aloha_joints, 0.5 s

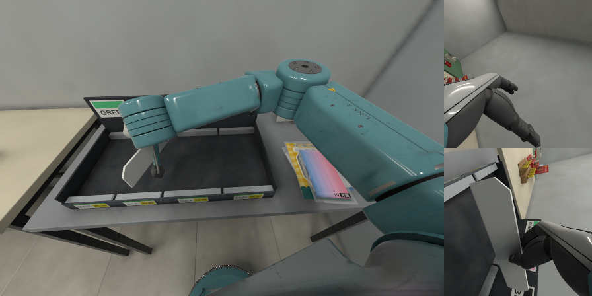R joints 103 10 -90 107 39 -82 32, 534 43 160, 55 -34 -76, 55 83 3, 0, tips 15 39 124, 22 54 125, 5 53 125. L joints 155 64 -30 132 74 -115 138, 207 298 660, 83 -50 24, -44 -86 -24, 96, tips 15 12 123, 21 -106 124, 4 -106 125. Torso joints 248. Base. Head -20 48. Camera 167 -27 460, 63 -23 -74, -34 -94 0
[2.707, 1.115, -0.522, 2.311, 1.300, -2.016, 2.402, 1.00, 0.015, 0.012, 0.123, 0.021, -0.106, 0.124, 0.004, -0.106, 0.125, 1.790, 0.173, -1.577, 1.871, 0.680, -1.434, 0.553, 0.00, 0.015, 0.039, 0.124, 0.022, 0.054, 0.125, 0.005, 0.053, 0.125, 0.248, 0.000, 0.000, 0.000, -0.349, 0.838]

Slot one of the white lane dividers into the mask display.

[2.707, 1.114, -0.522, 2.311, 1.300, -2.016, 2.403, 1.00, 0.015, 0.012, 0.123, 0.021, -0.106, 0.124, 0.004, -0.106, 0.125, 1.752, -0.060, -1.588, 1.477, 0.725, -1.042, 0.238, 0.00, 0.016, 0.058, 0.117, 0.020, 0.043, 0.120, 0.005, 0.045, 0.121, 0.248, 0.000, 0.000, 0.000, -0.347, 0.839]
